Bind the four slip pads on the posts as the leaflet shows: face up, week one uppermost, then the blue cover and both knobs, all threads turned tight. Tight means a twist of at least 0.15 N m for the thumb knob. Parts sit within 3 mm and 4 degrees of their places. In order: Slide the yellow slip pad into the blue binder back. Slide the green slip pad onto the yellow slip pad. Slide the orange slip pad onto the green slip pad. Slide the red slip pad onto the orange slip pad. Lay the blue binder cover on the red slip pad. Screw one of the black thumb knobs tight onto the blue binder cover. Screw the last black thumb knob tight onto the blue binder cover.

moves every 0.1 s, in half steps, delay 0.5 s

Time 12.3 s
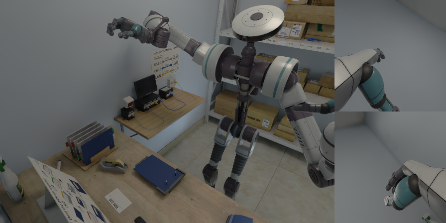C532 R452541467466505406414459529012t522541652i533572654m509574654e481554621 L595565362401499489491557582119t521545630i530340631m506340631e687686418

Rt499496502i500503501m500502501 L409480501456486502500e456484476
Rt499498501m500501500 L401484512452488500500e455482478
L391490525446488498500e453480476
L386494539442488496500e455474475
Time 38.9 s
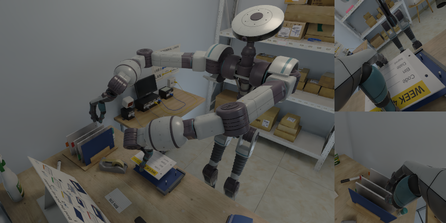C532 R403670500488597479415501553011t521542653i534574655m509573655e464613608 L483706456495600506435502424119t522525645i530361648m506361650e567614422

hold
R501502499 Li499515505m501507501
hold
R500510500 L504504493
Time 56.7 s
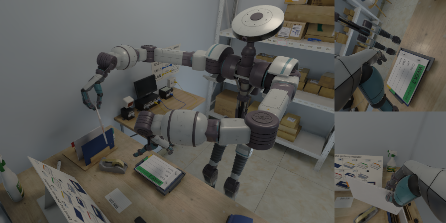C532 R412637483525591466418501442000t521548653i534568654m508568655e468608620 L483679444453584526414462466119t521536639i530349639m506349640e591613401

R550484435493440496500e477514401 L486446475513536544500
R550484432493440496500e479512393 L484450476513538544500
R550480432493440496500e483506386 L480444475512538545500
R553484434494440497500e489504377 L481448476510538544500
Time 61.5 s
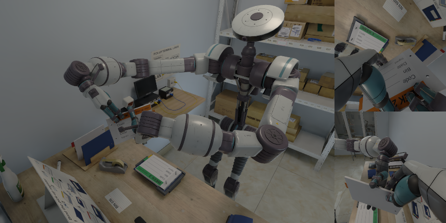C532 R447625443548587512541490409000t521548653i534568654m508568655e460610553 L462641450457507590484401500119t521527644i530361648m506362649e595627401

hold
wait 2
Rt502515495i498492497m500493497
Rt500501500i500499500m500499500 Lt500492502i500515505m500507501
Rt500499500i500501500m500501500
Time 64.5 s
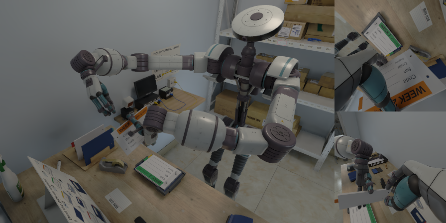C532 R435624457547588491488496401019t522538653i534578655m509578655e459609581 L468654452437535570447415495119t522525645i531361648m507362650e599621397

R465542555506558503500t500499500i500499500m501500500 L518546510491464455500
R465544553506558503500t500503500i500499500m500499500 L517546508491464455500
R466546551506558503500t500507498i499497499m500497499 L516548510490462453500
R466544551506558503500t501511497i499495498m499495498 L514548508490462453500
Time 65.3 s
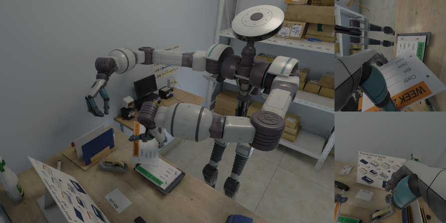C532 R419641476528590466420502439003t522548651i533570654m509572653e467608618 L476675454447580530416458464119t522525645i531361648m507362650e587612404

R468542547509558503500 L513552507491462455500
R466544548509558503500 L510560507491468460500
R465544547509556503500 L507572504493476470500
R465544547509556503500 L506572503494484483500
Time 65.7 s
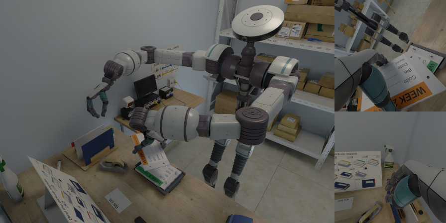C532 R411650487512591461403504478010t521543653i534573655m509574654e469609624 L480686455471595512420483443119t522526645i531361649m507362650e577613411

R466544546508558500500 L504564501
R472548540507552501500 L501544499499498499500
R478560531507542501500e487512465 Lt500493502i498517505m499506501
R485566521507528501500e488512472 L499504501
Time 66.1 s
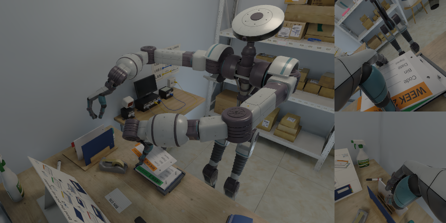C532 R403659497495593463402503520012t521542653i534574655m509574654e469610622 L484699456498600504434501425119t522526645i531361649m507362650e569620421

R492560511e493512482
R500546503 L501502501
R500516500
hold
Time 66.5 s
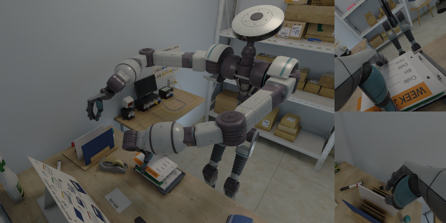C532 R396670506483594471416501554012t521542653i534574655m509574654e467613616 L484709456502600502436503423119t522526645i530361649m506362650e567626424

hold
Lt498493502i500516505m501505501
hold
R500504500
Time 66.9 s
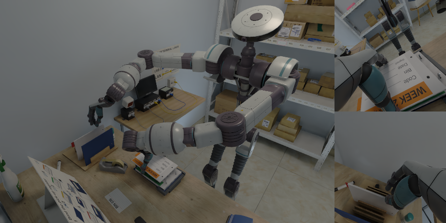C532 R395679507481594473419500558012t521542653i534574655m509574654e466615614 L484709456501600502436502423119t523526645i529362649m505363650e567626423

R500520500 L501502501497502497500e497512509
R501536499 L504502499496502493500e493518516
R500540500 L507504496494502492500
R500534500 L510504487496502493500e499512504
R500528500 L514504480
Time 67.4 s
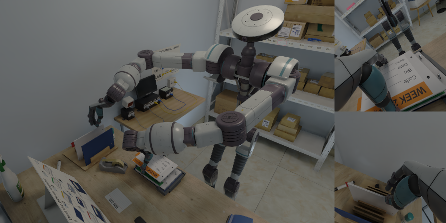C532 R395679507481595474419500558012t521542653i534574655m509574654e466615614 L484709456501600502436503423119t523526645i530362649m506363650e567626423

R501522499t500501500i500498500m500499500 L518504476e511496483
R501510499t500505500i500495500m500496500 L514502483t497493502e508488486
Ri500494500 L510506496
Rt500504500i500494500m500496500 L507512504499500499500
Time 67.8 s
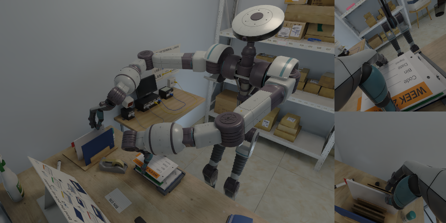C532 R395687507481595474419500558012t521542653i534574655m509574654e466617613 L486710455506600499435503424119t523526645i530362649m506363650e566629426

Rt500499500i500499499m500496500 L506512506
R499502501i500500499m500495500 L500508503
R500502500t500501499i500498499m500501500 L497506500
Rt501513496i499493498m500497498 L499504499
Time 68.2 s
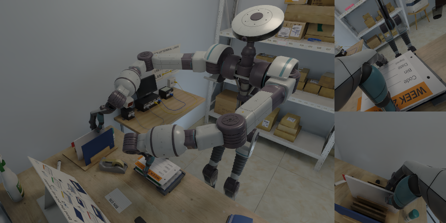C532 R395690507481595474419500558005t521545653i534570655m509571654e466618612 L489711451507600499435504424119t522526645i530362649m506363650e569629423

Rt502524492i497488496m499492495 L500504500
Rt503531488i496484494m499487493 L500502500
hold
Rt504528488
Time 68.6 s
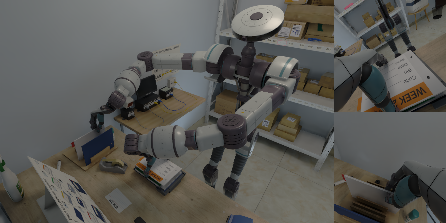C532 R395690507481595474419500558004t521544653i534569654m509568655e466618613 L489713452507600498435504424119t521526645i530362649m506363650e568630423

hold
hold
R500500500500500500500 L500500500t499494502i499517505
L501498501
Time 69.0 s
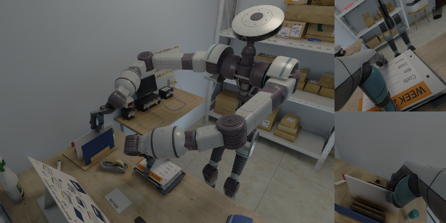C532 R395690507481595474419500558000t521547653i533567655m510568654e466618612 L489714452507600498435503424119t522526645i530362649m506363650e568630423

L503494500
L501494499501498501500
L500502500
L500508500
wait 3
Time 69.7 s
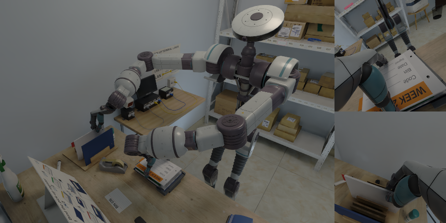C532 R395690507481594474419500559000t522547653i533567655m510568654e466618613 L490713452507600499435503424119t522526645i530362649m506363650e569630423

hold
R501474499 L500510500500502500500
R501446499 L500520500t504495502i499512504m500504501
R500416500 L500516500t498498501i500504502m500501501
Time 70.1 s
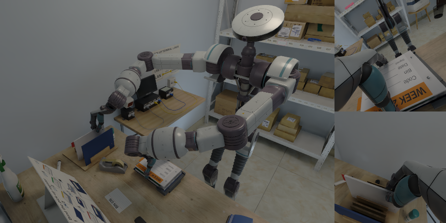C532 R395690507481594474419500559000t522547653i533567655m510568654e466618613 L489714452507600499436504423119t522526645i530362649m506363650e569630423

R500400500 Lt499500500i500499500m500499500
R500388500e500468506 L500500500t498500499m500499499
R501388499e500466506 L501496501t499499500i500502501m500502500
R506390491500492500500e500470506 L501472501t500499500i500502501m500501500
R511398486499482499500e503476511 L500444500500502500500t500501499i500500499m500499499
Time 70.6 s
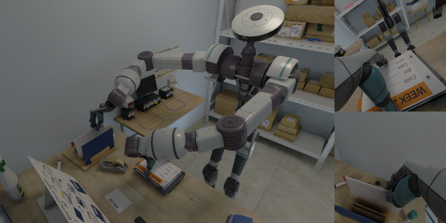C532 R395683507481595474419500558000t522547653i533568655m510568654e466616614 L489717452507600499435504424119t524527645i530362649m506363650e569632424

R522422472496464499500e509482523 L497416494501510510500t499506497i500496496m500495496
R534452460493450499500 L496404490504518521500t501510494i500490491m500490492
R539472454493442499500 L496416484509526531500t499508495i500490492m500489492
R539482452493440499500 L496436482512534537500t499502498m500493495
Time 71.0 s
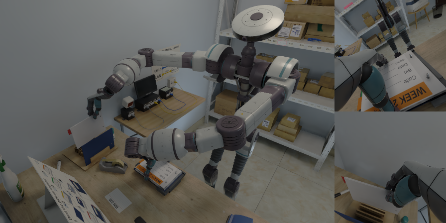C532 R395657506481594473418500557000t522547653i533567655m510568654e466609615 L490715452507600499435504424119t523527644i530360648m506361650e569631423

R536484449492440500500 L493442476512538542500
R535482447490440499500 L488442475512538542500
R536482449491440497500 L490444476512538542500
R536482449491440497500e500496500 L490444479512538542500
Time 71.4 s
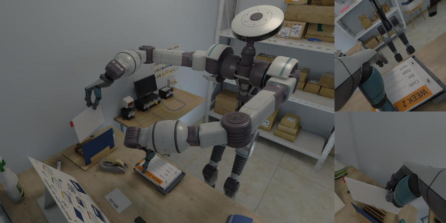C532 R402644499492594466404502527000t522547653i533567655m510568654e468607620 L488697450493600501426495433119t523537639i530352641m506352642e574620415

R536484449490440499500e496496490 L490444476512538542500
R536482449490440499500e493500485 L488446475512538542500
R536484446491440497500e488504472 L488448475513538544500
R536482446491440497500e484506459 L486446475512538545500
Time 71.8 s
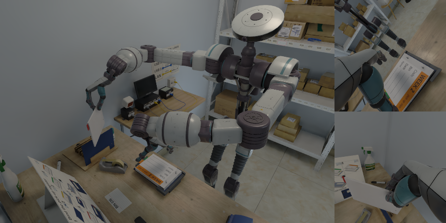C532 R410641489507593463401503488000t522547653i533567655m510568654e469607622 L485686446468594513415478452119t521536639i530349639m506349640e585615405

R538482445491440497500e481506451 L484444473512538545500
R538486445493440496500 L487450476512538542500
R538486445493440496500 L484450476512538542500
R536482443491440497500 L481444476512538545500
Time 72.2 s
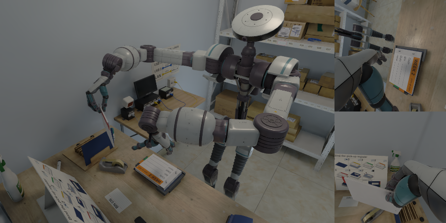C532 R420637477525591466418502442000t522547653i533567655m510568654e467607618 L482672442445575536417450477119t521536639i530349639m506349640e596615398

R538484445491440497500 L483448475512538545500
R539486443493440496500t504527489i497483493 L481450476512538545500
R541482442494440497500e483504386 L480446475512538545500
R541482442494440497500e489498377 L479448479512536542500
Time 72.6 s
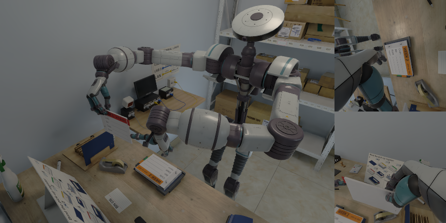C532 R428633467538589475446499416000t522547653i533567655m510568654e463609605 L479661438438555555430429492119t521536639i530349639m506349640e604618394

R542484443494440497500e495496371 L474454495512534540500
R539486446497442497500 L469460514512530537500
R532490456497452497500 L469480534506518523500
R525492466499464499500 L474494544503506508500
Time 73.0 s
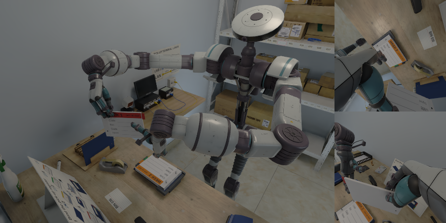C532 R436629457546588489487495401000t522547653i534567655m510568654e459611584 L475648434443530576456410503119t521536639i530349639m506349640e606623394

R515494484499480499500 L486500534
R507496496
R501498501501500499500
hold
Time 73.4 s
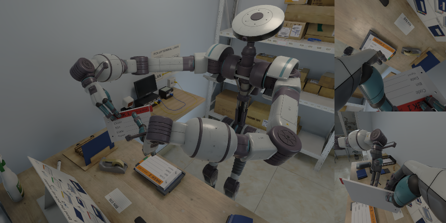C532 R446626445548587507533490406000t522547653i535566655m510568654e459610559 L469639435458510590484401503119t521536639i530349639m506349640e600626398

hold
R499502499
R499502499 L499502499
R499502499
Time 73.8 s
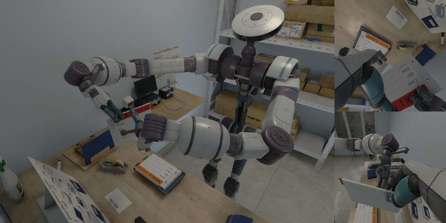C532 R448624443548587511541489409000t522547653i535566655m510568654e460610553 L467638440458509590485401503119t521536639i530349639m506349640e599627399

hold
hold
hold
L494504517500496500500
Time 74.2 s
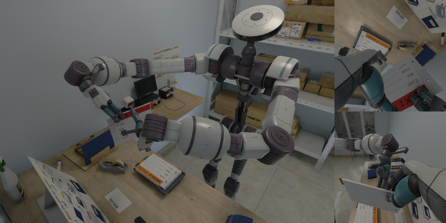C532 R448625443548587511541490409000t522547653i535566655m510568654e460610553 L467639439458509590484401503119t521536639i530349639m506349640e599627399

Rt505527489m497487494 L486508534500492500500
L483510543500490500500
L483508540500492500500
L485506533
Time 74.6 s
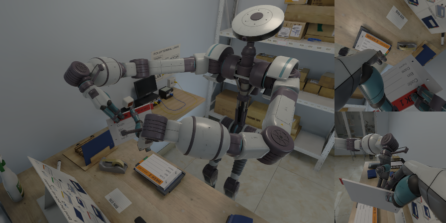C532 R447625442548587511541490409000t522547653i535566655m510568654e460610553 L467639440458509590485401503119t521536639i530349639m506349640e599627399

L487504524500498500500
L493502513
hold
hold
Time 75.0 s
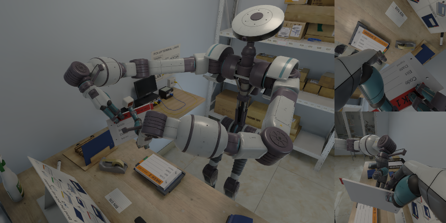C532 R447625443548587511541490409000t522547653i535566655m508568654e460610553 L463641447453509588484401502119t521536639i530349639m506349640e598629399

Lt500498501i500502502m500502502
Lt500494503i500505504m500505504
Lt500491505i500509506m500509506
Lt500490506i500510507m500510507
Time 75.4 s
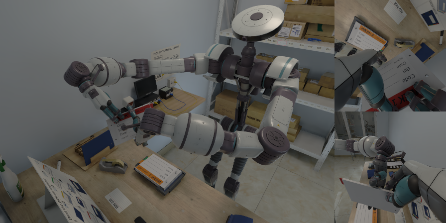C532 R447625443548587511541490409000t522547653i535566655m508568654e460610553 L461641450452509587484401502119t521536639i530349639m506349640e596629400

Lt500497503i500511507m500511507
Lt500505497i500499499m500499499
Lt500501499i500500499
Lt500498500i500499498
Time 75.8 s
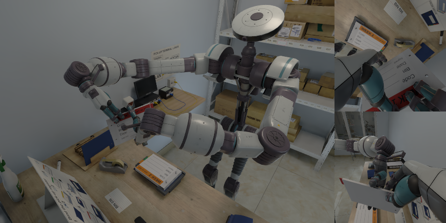C532 R448625443548587511541490409000t521547653i535566655m508568654e460610553 L462641450452509587484401502119t521531642i530355643m506354644e596629400

Lt500492503i500506503m500504502
Lt500493503i500507504m500506503
Rt506527489i495483492m499488494 Lt500494503i500507504
Lt500492503i500508504m500505502
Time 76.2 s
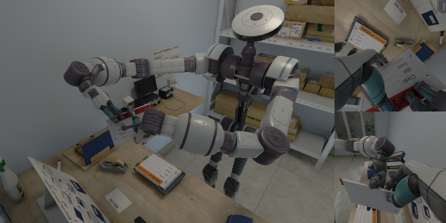C532 R447625442548587511541490409000t521547653i535566655m508568654e460610553 L462641450452509587484401502119t522531642i530358646m506358647e596629400

Lt500490503i500509503m500505502
L501498501t500489504i500510504m500506502
Lt500489504i500511504
Li499512505m500507502
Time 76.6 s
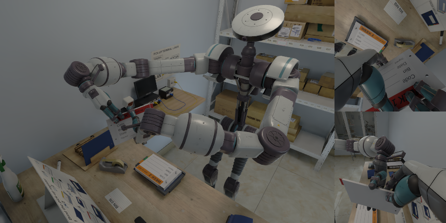C532 R447625443548587511541490409000t521547653i535566655m508568654e460610553 L462641450452509587484401502119t521526644i530360648m506360648e596629400

hold
hold
Lt499488504i500513504
R501500499t503514495i497491496m500494497
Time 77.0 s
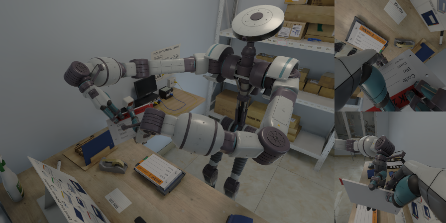C532 R447625443548587511541490409000t521547653i534566655m508568654e460610553 L462641450452509587484401502119t522524645i530360648m506361649e596629400

Rt499500500i500499500m500499500
Rt500499500i500501500m500501500
hold
Rt501500500i500501500m500501500
Ri500501500m500501500
Rt501496500i500505500m500505500
Rt501492500i500510500m500508500
Rt500492500i500508500
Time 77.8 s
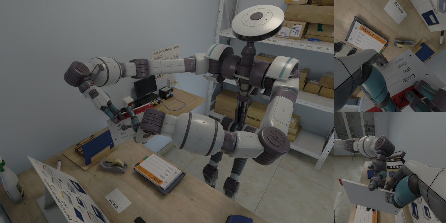C532 R448625442548587511541490409004t521544653i534568655m508570655e460610552 L462641450452509587484401502119t522524646i530360648m506361650e597629400

Rt500497500m501503500
Ri499501500
Rt500502500
hold
Lt498488503
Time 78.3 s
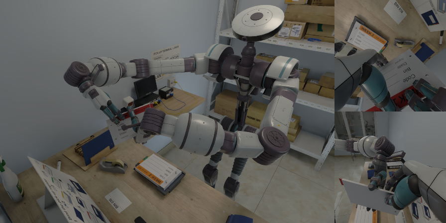C532 R448625442548587511541490409020t522537653i534577655m508578655e460610552 L462641450452509587484401502119t522524646i530360648m506361650e596629400

R499486501
R494460500
R487450507501510501500 L504504501499494496500
R480464520504528501500e492480554 L511516503497486483500e511484489
R472492537504544501500e488494595 L518530507496476470500e514476486
R471518547504552501500e493510619 L521536513493470462500
R471536550504556501500e498516627 L524540513491466458500
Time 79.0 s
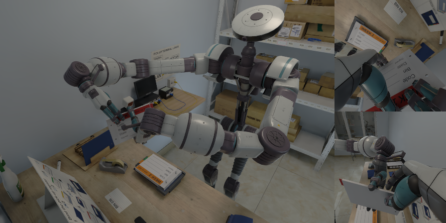C532 R447623443548587511541489409019t522538653i533578655m509578655e460608552 L462641450452509587484401502119t522523646i530360648m506360650e596629400

R474544550504558499500e504514627 L523546511491464455500
R475544545503558500500t500504500i500496500m500496500 L523548508491464455500
R475542545504558501500t500507498i500496499m500497499 L521544507491464455500
R475542545504558501500t500501500i500499500m500499500 L523546508491464455500
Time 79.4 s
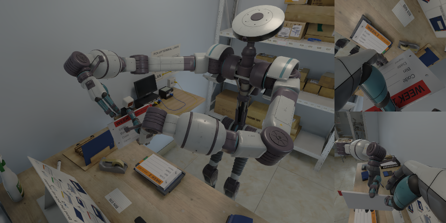C532 R443618446548587503519493402019t522539653i533578655m509578655e459606568 L464646451443519580469405501119t521523646i530360648m506360650e599625398

R475542545504558501500t500502500i500498500m500499500 L523546511493464453500
R475542545506558503500t501509498i499495499m499495499 L520544511493464453500
R476542544506558503500t500499500i500499500m500499500 L517544511490464453500
R476542544506558503500t499497501 L517548508490464453500
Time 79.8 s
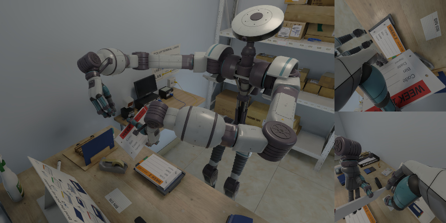C532 R436626456546588486478497403015t522541653i533576655m509576655e460608592 L468657452434543562441419493119t521523646i530360648m506360650e598618398

R476542544507558501500e517492551 L516546507493464453500
R478542543507558501500e514494539 L516548507493464453500
R478542543506558503500e512500528 L514548508491464455500
R478540543506558503500e509502520 L514546508491464455500
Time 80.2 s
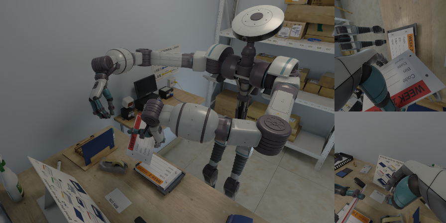C532 R430635465536589472439500421004t522547652i533571654m509572654e464608609 L473668453438567541422442477119t521523646i530360648m506360650e591614401

R478542543507556501500 L514548508491464455500
R478544540509556503500 L514552508491464455500
R476544538509558503500 L513554507493464456500
R476544538507558501500 L510560504493468462500
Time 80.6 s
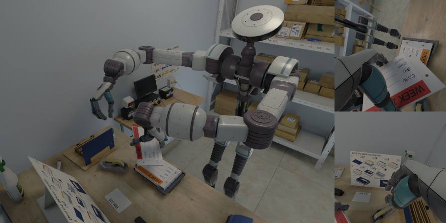C532 R425644473522590463412503453011t521542653i533573655m509574654e467607618 L478679454457587522415469457119t521523646i530360648m506360650e581613408

R476542538508558500500 L509570503494476472500
R479544538510558501500 L506572503496486482500
R479544538510556501500e486506461 L501562501
R480550534510550501500 L500542500e497530511
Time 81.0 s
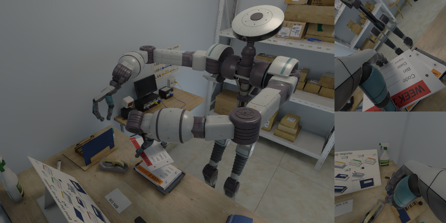C532 R419653482505592461400503493011t521542653i533573655m509574654e467609619 L482690456484598509424494435119t521523646i530360648m506360650e572618417

R482558527507542501500 L500518500
R492566517506528500500
R494562509504514501500 L500498500
R500544503503504500500
